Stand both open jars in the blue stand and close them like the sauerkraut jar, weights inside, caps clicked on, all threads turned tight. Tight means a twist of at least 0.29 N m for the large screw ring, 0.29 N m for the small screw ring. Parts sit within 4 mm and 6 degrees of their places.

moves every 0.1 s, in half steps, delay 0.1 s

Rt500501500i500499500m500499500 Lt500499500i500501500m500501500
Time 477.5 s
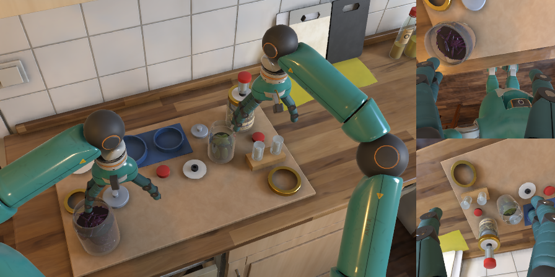C550 R537689422500600500401500484126t500425646i512574647m488574647e586658371 L456699371500600500599500516126t500575645i512426647m488426647e398666331

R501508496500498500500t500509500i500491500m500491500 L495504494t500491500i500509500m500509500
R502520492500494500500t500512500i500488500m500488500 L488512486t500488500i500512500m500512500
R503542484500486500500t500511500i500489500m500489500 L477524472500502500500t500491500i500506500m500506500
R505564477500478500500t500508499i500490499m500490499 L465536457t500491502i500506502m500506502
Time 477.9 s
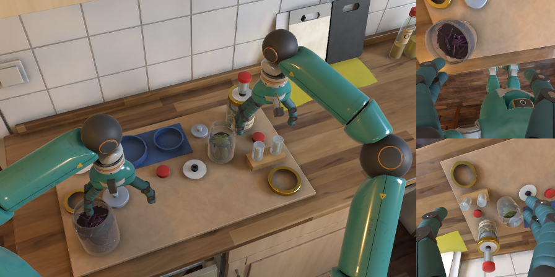C550 R538694420500600501402500479109t500436646i512562647m488562647e590659371 L454702368500600500599500515111t500564646i512436647m488436647e395668328

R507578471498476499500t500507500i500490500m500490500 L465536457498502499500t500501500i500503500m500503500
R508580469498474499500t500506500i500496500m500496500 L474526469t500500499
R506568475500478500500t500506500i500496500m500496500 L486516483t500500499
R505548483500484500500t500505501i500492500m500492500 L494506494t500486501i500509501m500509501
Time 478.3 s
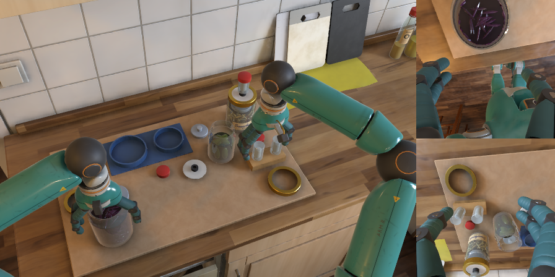C550 R539710414500600500408500461094t500444646i512555647m488555647e599664371 L448708361500600500599500514106t500563646i512440647m488440647e389673321

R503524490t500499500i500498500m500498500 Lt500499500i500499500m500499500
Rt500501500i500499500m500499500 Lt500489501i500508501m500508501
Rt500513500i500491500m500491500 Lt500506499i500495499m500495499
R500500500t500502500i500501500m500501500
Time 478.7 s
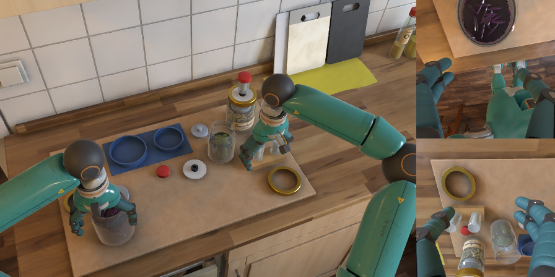C550 R540713412500600500409500458085t500448646i512550647m488550647e601666371 L447708361500600500599500514094t500555647i512444648m488444648e389673321

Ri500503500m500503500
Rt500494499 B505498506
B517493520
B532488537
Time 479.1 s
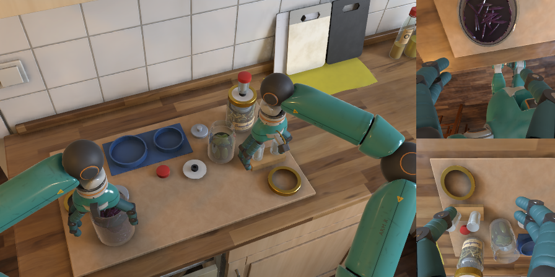C550 R535712417500600501411501455089t500447646i512552647m488552647e599666376 L445708362500600500598500518106t500561646i512439647m488439647e388673321

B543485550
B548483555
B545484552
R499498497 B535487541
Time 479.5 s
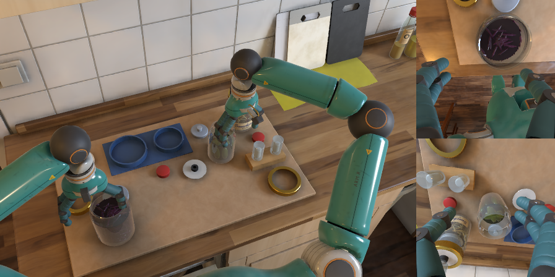C550 R519713438500600500418500443089t500446645i512552647m488552647e586666409 L437708371500600500595500532106t500561646i512439647m488439647e386673320

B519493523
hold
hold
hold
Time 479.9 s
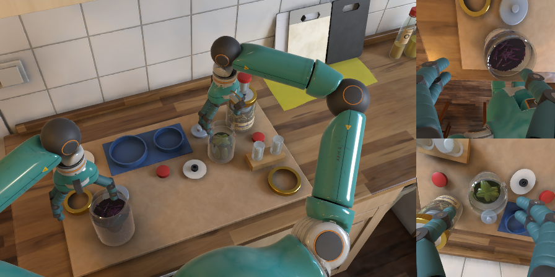C550 R513713442500600500420501440089t500446645i512552647m488552647e582666417 L434708372500600500593500536106t500561646i512439647m488439647e386673320

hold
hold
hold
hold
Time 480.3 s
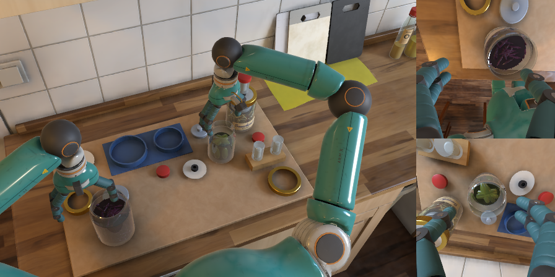C550 R513713443500600500420500440089t500446645i512552647m488552647e582666416 L434708372500600500593500536106t500561646i512439647m488439647e386673320

L509500505
L519500514
L533500523
L541500528500498500500
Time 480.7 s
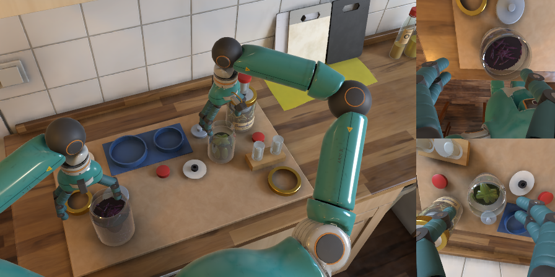C550 R513713443500600500420500440089t500446645i512552647m488552647e582666416 L438708375500600500593500536106t500561646i512439647m488439647e388671324

L536500524
L522500516
L510500507
hold
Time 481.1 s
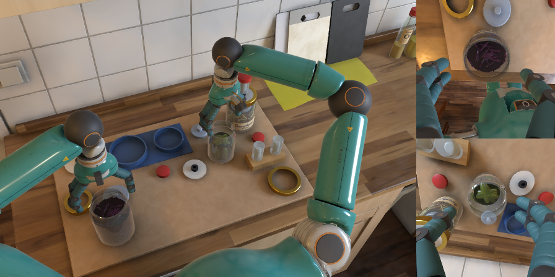C550 R513713443500600500420500440089t500446645i512552647m488552647e582666416 L444708379500600500593500537106t500562646i512439647m488439647e390669330

hold
hold
R501514498t500507500i500496500m500496500
R499526496
R499534496i500496500m500496500
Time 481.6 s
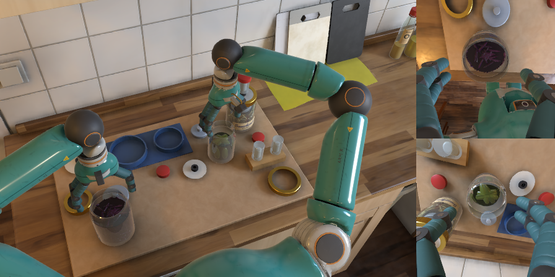C550 R513716442500600500420501440082t500451645i512550647m488550647e582666417 L444708379500600500593500536106t500562646i512439647m488439647e390669330

R501534496t500502500i500496500m500496500
R503530499i500496500m500496500
R500522500i500496500m500496500
R500512500t500502500i500495500m500495500
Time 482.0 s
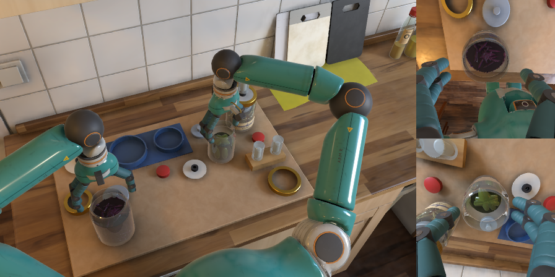C550 R513722442500600500420500440076t500453645i512546647m488546647e583669418 L444708379500600500593500536106t500562646i512439647m488439647e390669330

Rt500503500
Rt500503500i500495500m500495500
Rt500503500i500495500m500495500
Rt500505500i500495500m500495500
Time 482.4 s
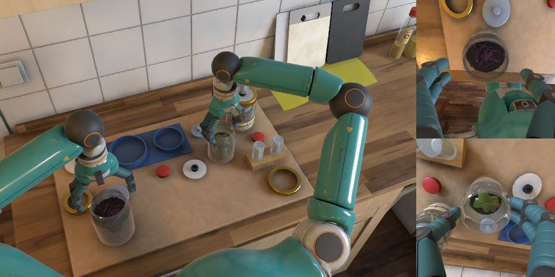C550 R513723442500600500420500440068t500456645i512541647m488541647e584669418 L444708379500600500593500536106t500562646i512439647m488439647e390669330

Ri500495500m500495500
Rt500505500i500500499m500500499
Rt500506499i500495499m500495499
Rt500521496i500484497m500483497
R500500500t500533491i500472494m500471494
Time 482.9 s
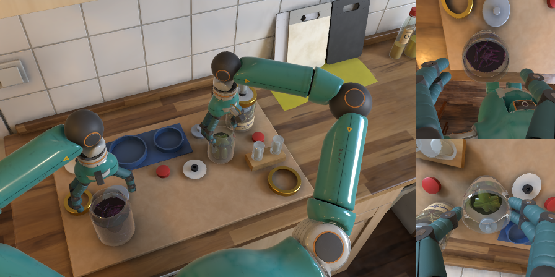C550 R513723442500600500420500440061t500461645i512539646m488539646e584669418 L444708379500600500593500536106t500562646i512439647m488439647e390669330

Rt500537488i500468492m500468492
Rt500538487i500467492m500467492
R500498500
R499486502
R497472503500498500500
R478458503500488500500
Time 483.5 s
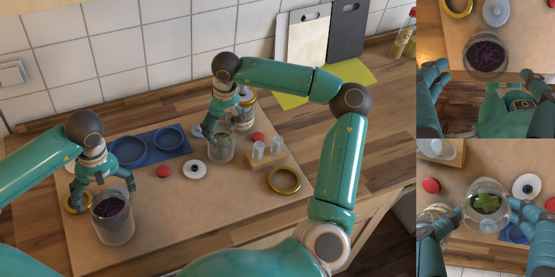C550 R513721442500600500421500439059t500462645i512538646m488538646e583668418 L444708379500600500593500536106t500562646i512439647m488439647e390669330

R458450508500476500500
R434458515500468500500
R421472519500464500500
R416484519500464500500
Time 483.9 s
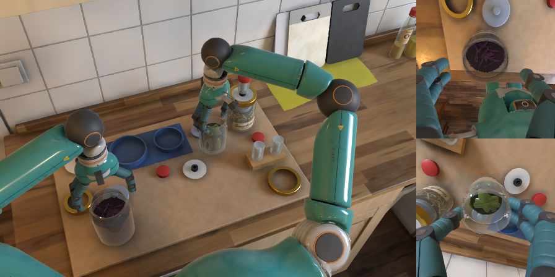C550 R502713445501600500433500426059t500462645i512538646m488538646e568667419 L444708379500600500593500536106t500562646i512439647m488439647e390669330

R416488519502464501500
R416492521502464501500
R416496521502464501500
R416500521501464503500
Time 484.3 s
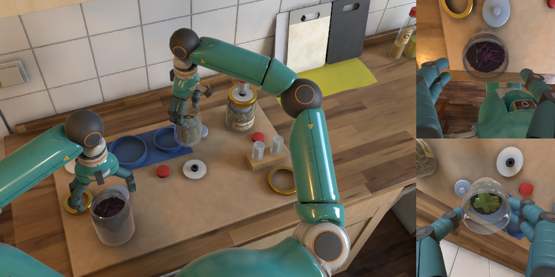C550 R484711449501600500456500410059t500462645i512538646m488538646e547670419 L444708379500600500593500536106t500562646i512439647m488439647e390669330

R419502518501466503500
R436506515500472500500
R457504511500480500500
R479500506
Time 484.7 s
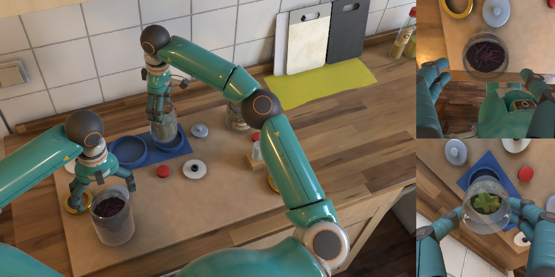C550 R468713453500600500478500402059t500462645i512538647m488538646e527676414 L444708379500600500593500536106t500562646i512439647m488439647e390669330

R495496503502498501500
hold
hold
hold
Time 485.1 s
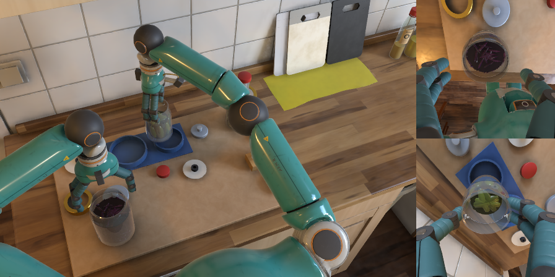C550 R467713454500600500481500402059t500462645i512538647m488538646e526676413 L444708379500600500593500536106t500562646i512439647m488439647e390669330

hold
R501496498
hold
R501496498
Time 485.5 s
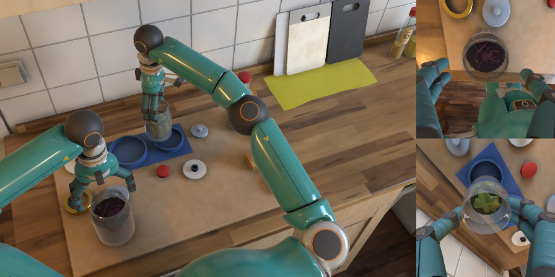C550 R467713454500600500480500402059t500462645i512538647m488538646e526676413 L444708379500600500593500536106t500562646i512439647m488439647e390669330

hold
hold
R516502497
R529508495
R533512494
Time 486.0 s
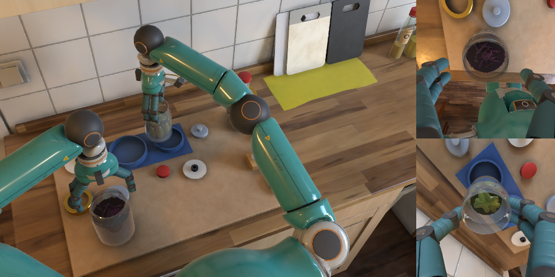C550 R468714453500600501480501402059t500462645i512538647m488538646e532675416 L444708379501600500593500537106t500562646i512439647m488439647e390669330

R530516493e551490516
R517520493e534496511
R507522498e517504507
R500522500e505508506
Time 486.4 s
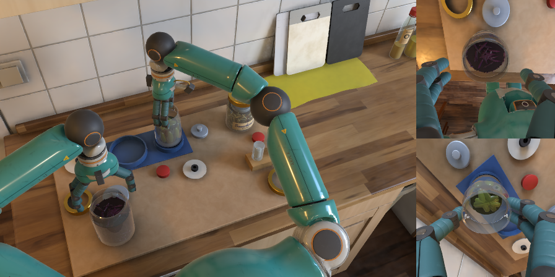C550 R474719452500600501480501402059t500462645i512538647m488538646e539674419 L444708379500600500593500536106t500562646i512439647m488439647e390670330

R500516500e505506504
R501508498e501502503
hold
hold
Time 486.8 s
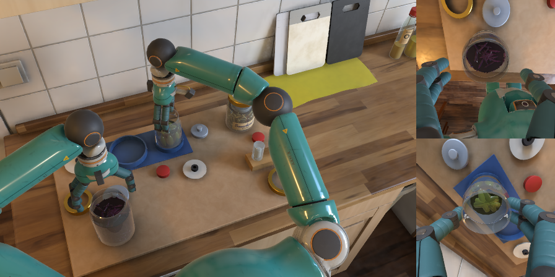C550 R474722452500600500480500402059t500461645i512538647m488538646e540675420 L444708379500600500593500536106t500562646i512439647m488439647e390669330

R500500500
R500504500t500530492i500475495m500475495
R500504500500502500500t500510498i500491499m500491499
R500502500500504500500t500499500i500501500m500501500
R500502500500506500500t500498500i500502500m500502500
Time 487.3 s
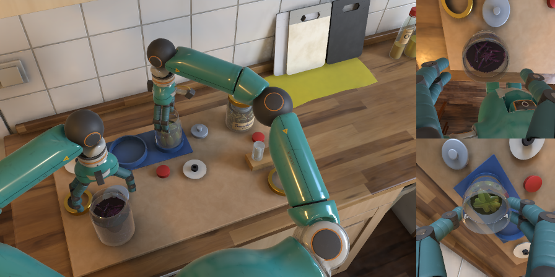C550 R474722452500600500479500402061t500460645i512538647m488538647e540675420 L444708379500600500593500536106t500562646i512439647m488439647e390669330

Rt500498500i500504500m500504500
R500502500500502500500t500497500i500504500m500504500
Rt500489500i500512500m500512500
Rt500487500i500512500
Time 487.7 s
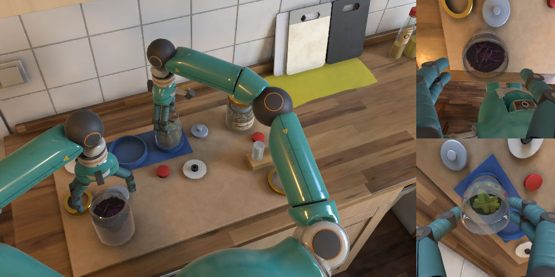C550 R474722452500600500477500403072t500455645i512543647m488544647e540675420 L444708379500600500593500536106t500562646i512439647m488439647e390669330

Rt500491500i500509500
Rt500497500
Rt500507500i500498500m500497500
R500486500t500516500i500489500m500488500
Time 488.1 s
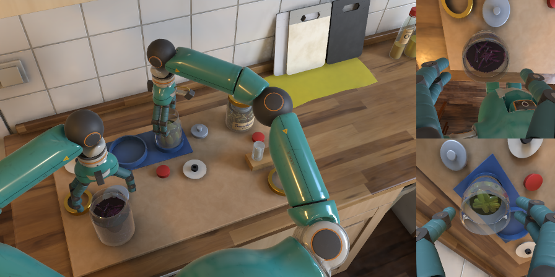C550 R474722452500600500477500403087t500447645i512552647m488552647e540675420 L444708379500600500593500536106t500562646i512439647m488439647e390669330

R500470500t500514500i500488500m500488500
R508452502t500508500i500488500m500488500
R520440509t500491500i500488500m500488500
R547442523i500488500m500488500
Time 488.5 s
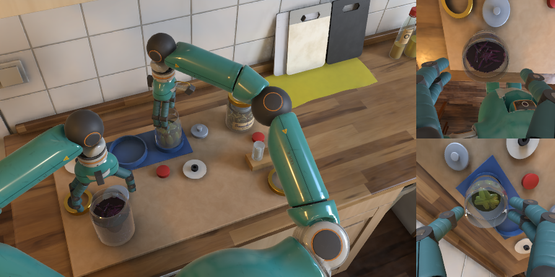C550 R475715453500600500477500403062t500460645i512540647m488539647e539672418 L444708379500600500593500536106t500562646i512439647m488439647e390669330

R574454538i500488500m500488500
R587466544t500501500i500499500m500499500
R587474544t500508500i500499499m500500499
R570482537t500507500i500494500m500495500
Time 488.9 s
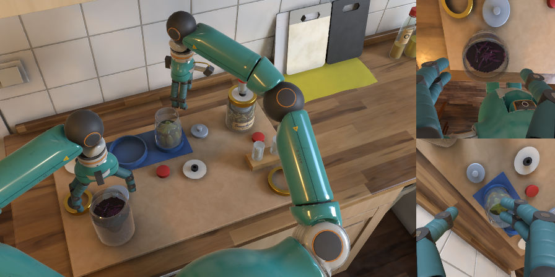C550 R490705461500600500477500403061t500451645i512530647m488529647e550669419 L444708379500600500593500536106t500562646i512439647m488439647e390669330

R546490525t500512500i500495500m500495500
R524496512t500512500i500495500
Rt500512500i500497500m500497500
Rt500512500
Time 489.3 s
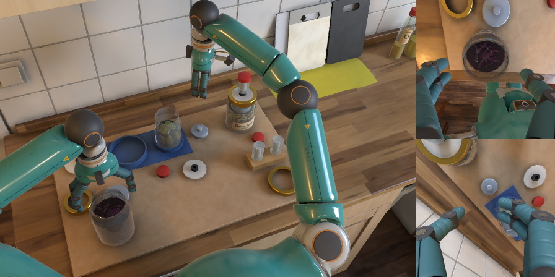C550 R499703465500600500477500403042t500466646i512525647m488525647e554669420 L444708379500600500593500537106t500562646i512439647m488439647e390669330

Rt500501500i500497500m500497500
R500500500t500501500i500499500m500499500
Rt500501500
Rt500502500 L500506500t500494500i500504500m500504500
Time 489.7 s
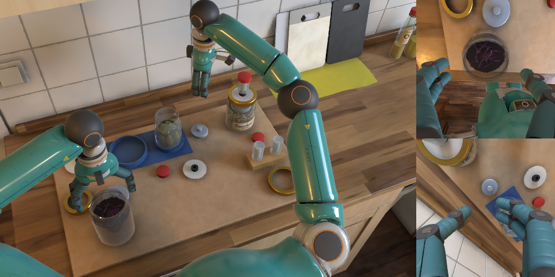C550 R499703465500600501477501403035t500471646i512523647m488523646e554669420 L444708379500600500593500536106t500561646i512439647m488439647e390669330

Rt500505500 L500518500
Rt500503499i500498499m500498499 L500530500i500504500m500504500
Rt500502500i500501500m500501500 L500536500i500504500m500504500
Rt500502500i500501500m500501500 L500534500i500504500m500504500
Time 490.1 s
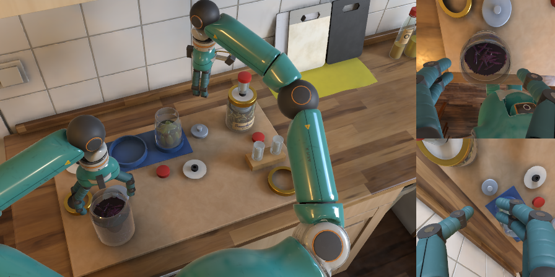C550 R499703465500600501477501403031t500474645i512522646m488523646e554669420 L444715379500600500593500536095t500556646i512444647m488444647e389671330

L501530498i500504500m500504500e497504495
L500522500t500498500i500504500m500504500
Lt500497500i500505500m500505500
L500502500i500505500m500505500
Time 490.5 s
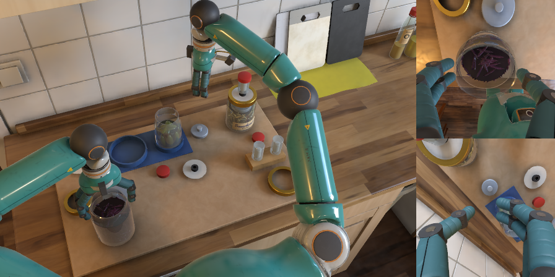C550 R499703465500600501477501403031t500476645i512523646m488523646e554669420 L444718379500600500593500536090t500554646i512448647m488448647e389672330

Lt500497500i500505500m500505500
Lt500497500i500505500m500505500
Lt500497500i500505500m500505500
Lt500497500i500499500m500499500
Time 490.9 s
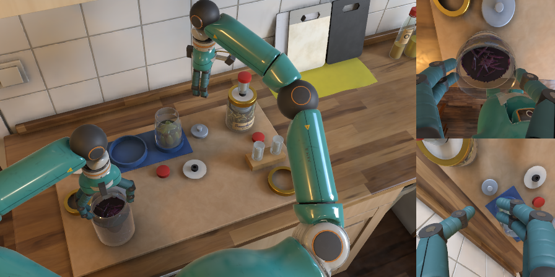C550 R499703465500600501477501403031t500476645i512523646m488523646e554669420 L444719379500600500593500537082t500551646i512452647m488452647e389672330

Lt500496500i500499500m500499500
Lt500497500i500503500m500503500
Lt500482499i500517499m500517499
Lt500468495i500529497m500529497
Lt500462491i500534494m500534494
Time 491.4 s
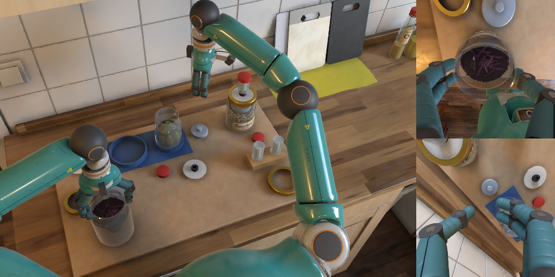C550 R499703465500600501477501403031t500476645i512523646m488523646e554669420 L444719379500600500593500537078t500547646i512452647m488452647e389672330

hold
L502494501t500461491i500535494m500535494
L502482501
L502466507i500534494m500534494
L502448521502500501500
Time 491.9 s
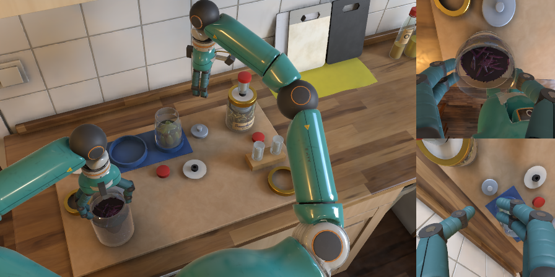C550 R499703466500600501477500403031t500476645i512523646m488523646e554669420 L444717379501600499593500536077t500547646i512453647m488453647e389672330

L503440543
L505450564500502500500
L504468579e533486555
L502482585e535490555
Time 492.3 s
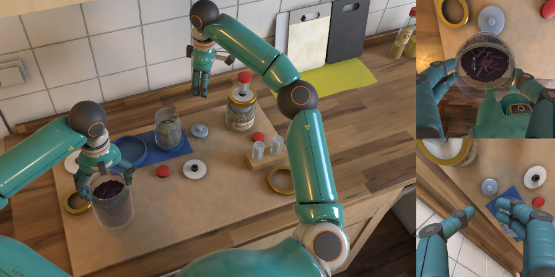C550 R499703465500600501477501403031t500476645i512523646m488523646e554669420 L445707392501600499593500536077t500547646i512453647m488453647e395668340

L502490585502502501500e535494553
L504494585e537500556
L504496585e541502557
L504500585e543504556
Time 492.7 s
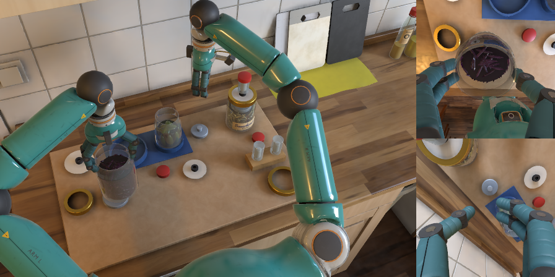C550 R499703465500600501477501403031t500476645i512523646m488523646e554669420 L445706408500600499594500535077t500547646i512453647m488453647e403668352

L504502585502502501500e548506555
L504502585e552508554
L503502576e551510550
L502500559e542508539
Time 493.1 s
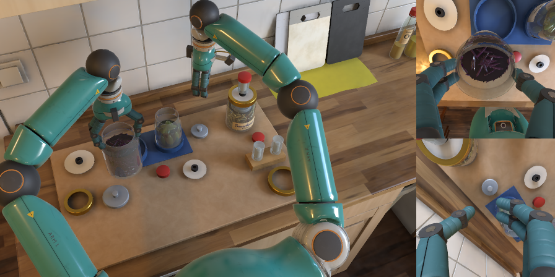C550 R499703466500600501477501403031t500476645i512523646m488523646e554669420 L446708427500600499594500534077t500547646i512453647m488453647e414670364

L502498539e530506524
L501494517502502501500e514502509
Le504498501
hold
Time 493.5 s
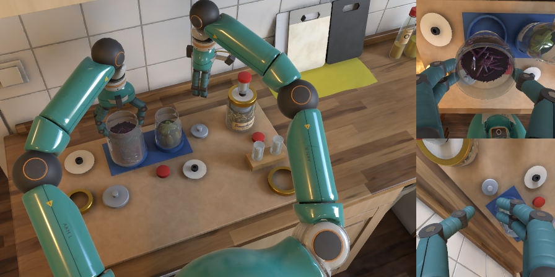C550 R499703466500600501477501403031t500476645i512523646m488523646e554669420 L446709434500600500594500533077t500547646i512453647m488453647e418672368

hold
hold
hold
hold
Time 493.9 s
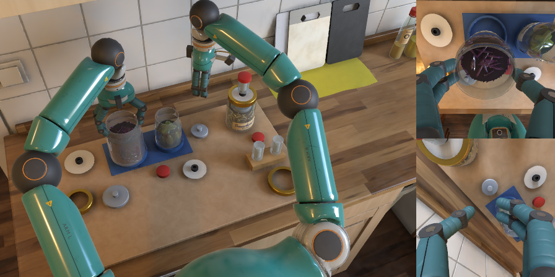C550 R499703466500600501477500403031t500476645i512523646m488523646e554669420 L446709434500600500594500533077t500547646i512453647m488453647e418671368

hold
L498498512
L496504526
L495510530
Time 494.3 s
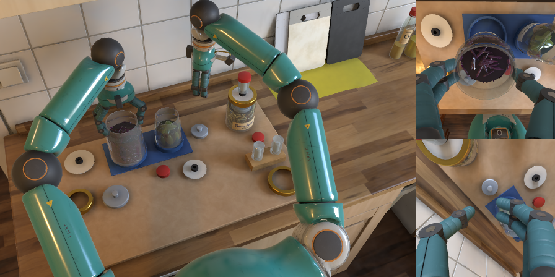C550 R499703465500600501477501403031t500476645i512523646m488523646e554669420 L446710436500600500594500533077t500547646i512453647m488453646e420672370

L495514528
L497518516
L501518504
L501516498
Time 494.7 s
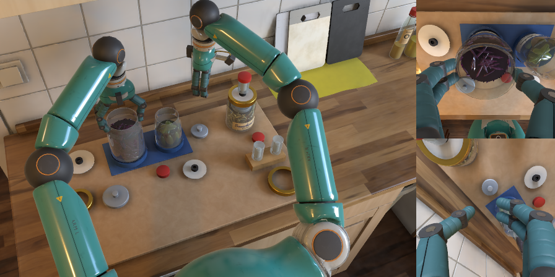C550 R499703466500600501477500403031t500476645i512523646m488523646e554669420 L445715441500600500594500533077t500547646i512453647m488453647e422675372

L501514498
L501506498
hold
hold
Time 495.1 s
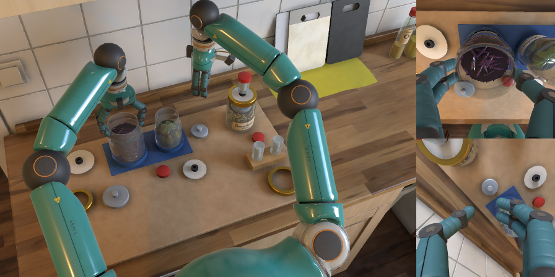C550 R499703466500600501477501403031t500476645i512523646m488523646e554669420 L445718441500600500594500533077t500547646i512453647m488453647e420676372

hold
L500500500500502500500t500480498i500518499m500518499
L500500500500504500500t500499500i500500501m500500501
L500500500500504500500t500501500i500499500m500499500
L501500498500504500500t500502500i500497500m500497500
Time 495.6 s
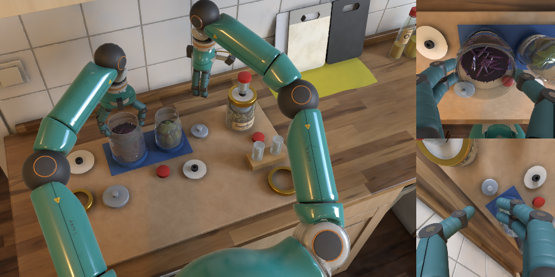C550 R499703465500600501477501403031t500476645i512523646m488523646e554669420 L445718441500600500595500531081t500549646i512451647m488451647e420676372

L501500498500504500500t500503500i500497500m500497500
Lt500508500i500493500m500493500
Lt500514500i500488500m500489500
Lt500511500i500491500
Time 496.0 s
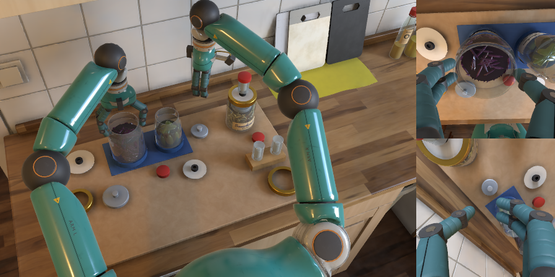C550 R499703465500600501477501403031t500476645i512523646m488523646e554669420 L445718441500600500596500529091t500554646i512447647m488447647e420676372

Lt500506500
hold
L497502501
hold
